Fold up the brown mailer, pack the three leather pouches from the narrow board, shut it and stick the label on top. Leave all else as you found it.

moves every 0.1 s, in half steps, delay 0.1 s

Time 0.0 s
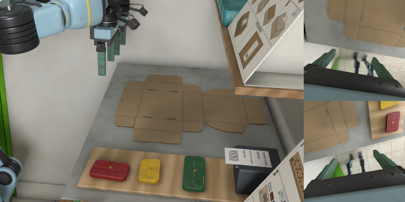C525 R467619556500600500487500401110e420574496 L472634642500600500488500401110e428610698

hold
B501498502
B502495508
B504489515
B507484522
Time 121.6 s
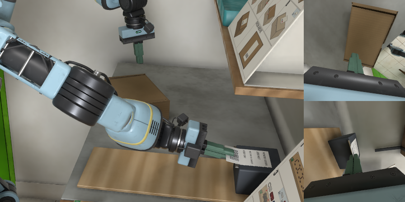C525 R554650491597520488519402498000e465593449 L491633609513599504407514466000e424571655

R460438513501494502500
R437444527500490500500
R435464548500488500500
R442484571500488500500e509496509
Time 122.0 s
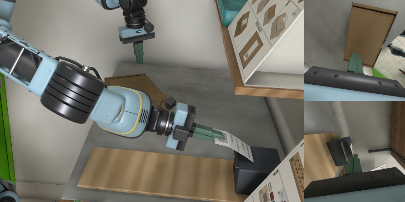C525 R546640494598520492520402498000e461587442 L491633609513599504407514466000e424571655

R446496585500488500500e520504528
R445500587500488500500e524512535
R445502587500488500500e525514541
R446506585500488500500e525520546
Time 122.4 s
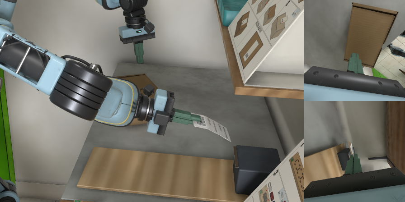C525 R531638514598521502521402500000e464588446 L491633609513599504407514466000e424571655

R449502586500488500500e525518550
R447506587500488500500e527520554
R447502587500488500500e525520559
R447502587500488500500e522522563
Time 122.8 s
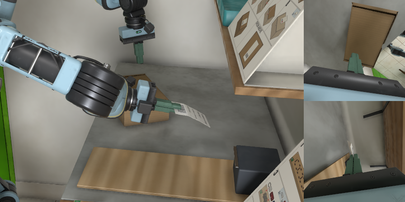C525 R520639533597521511521402502000e470592457 L491633609513599505407514466000e425571655

R447500587500488500500e519522566
R446504585500488500500e517522570
R446504585500488500500e513522572
R447502587500488500500e510522573
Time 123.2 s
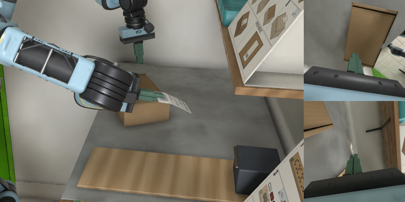C525 R508639552596521519520402504000e474597471 L491633609513599505407514466000e425571655

R447502587500488500500e507524577
R446502585500488500500e502522577
R446502585500488500500e496520578
R447502587500488500500e493518580
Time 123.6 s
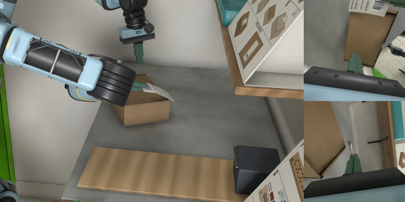C525 R496639571594521528520402506000e476602488 L491633609513599505407514466000e425572655

R447504587500488500500e490520579
R450504579500490500500e486518572
R469500549500494500500
hold
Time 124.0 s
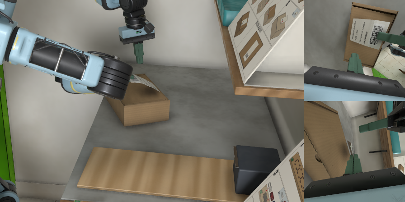C525 R486640587592521534519402508000e473606505 L491633609513599505407514466000e425571655

L500502500
hold
R498502501 L503502496
R496514506 L507508474500498500500
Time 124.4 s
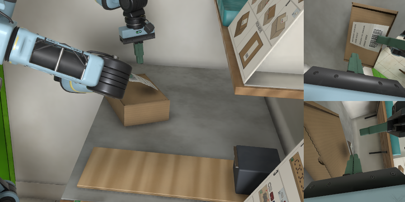C525 R485640589591521535519402508000e473606507 L491633609513599505407514466000e424571655

R495530507 L514520451500496500500e525506456
R495536503 L514538453500496500500
R493534499 L510552466
R490534498 L505562475
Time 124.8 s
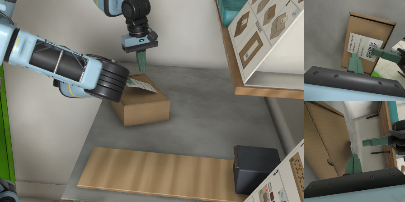C525 R484646590591521535519402508000e471609508 L494639601513599505408514464000e428573648

R490532498 L505560479
R494520496 L502544486
L499530494
L497526499
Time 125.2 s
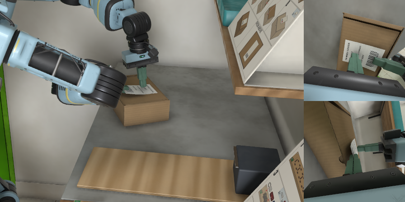C525 R482651590591521535519402508000e469613509 L495650597513599505408514464000e430581643

L498524501
R500500500 L498516501
hold
hold
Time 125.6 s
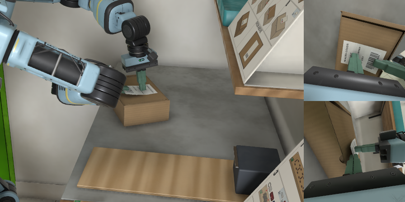C525 R482652589591521535520402508000e469613508 L495653597513599505408514464000e430583643

hold
R500494500502500499509
R497492499
R484494495e503496505 L500512500
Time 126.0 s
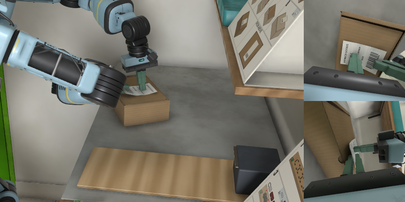C525 R482651590591521535519402507009e469613508 L495653597513599505408514464000e430583643

R472492489 Le503498496
R469492486
R473490482500500500540
R492484457498500501540
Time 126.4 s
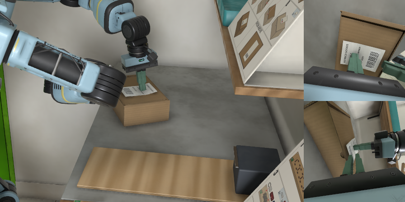C525 R476649587591521536519402507015e469613509 L495653597513599505408514464000e430582643

R515474430500502500540 L498508501
R524474414500502500540e524466423 L496494500500500504500
R528474412498502501540e521464416 L492480502498500510540
R526466418e507478401 L490478498497500508540
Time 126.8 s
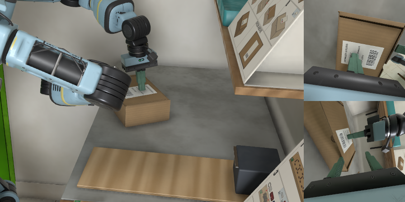C525 R478644572591521536520402507073e473610498 L494652596511599504407512464000e430582643

R524468417e497480394 L487492497497500508540
R524470417499500498500e495466400 L488500495495500509540
R523472424e495458409 L491502495495500509530
R513482454 L489502496497500508500
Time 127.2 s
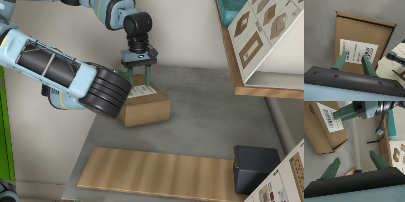C525 R483636554591521535519402508090e473603476 L492650596505600501407505464053e430581643

R505494484 L489504496497500508500
L495510498498500505500
L498518501
L500520500
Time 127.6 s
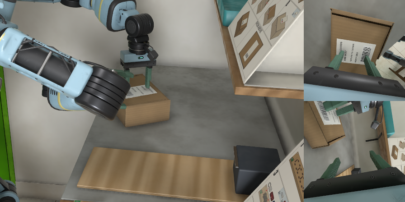C525 R484635550591521535519402508090e472600469 L490652595500600500407500464062e431582642

L499520498
L499516498
hold
hold
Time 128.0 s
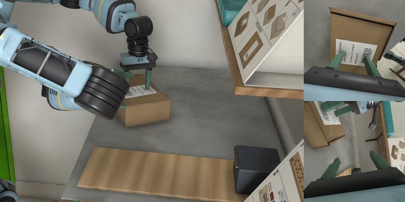C525 R484635550591520535519402508090e472600469 L490653595501600500407501463061e430583642

hold
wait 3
R504500500
hold
hold
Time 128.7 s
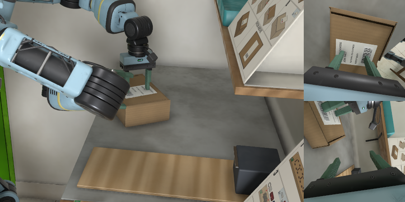C525 R484635550591521535519402508090e472600469 L490653595501600501407502463061e431583642

R503500501
hold
L499510498
L499484498
L497454504499500503538
L485438523501500497500
L468442543502500495500e473458563
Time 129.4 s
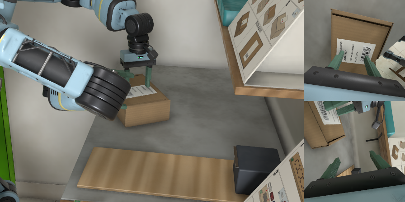C525 R485635550591521535519402508090e472600469 L490649595500600501407501464068e430581643

L461448553501500493500e465458569
L461450553503500492500
L461450553503500492500
L461452553504500494500
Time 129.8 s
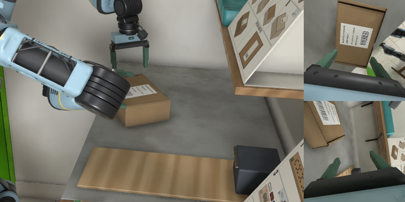C525 R485635551591520535519402508090e472599469 L482636606507600502407507464099e423572657

L463448552504500494500
L464452549504500494500
L478472531502500495500
hold
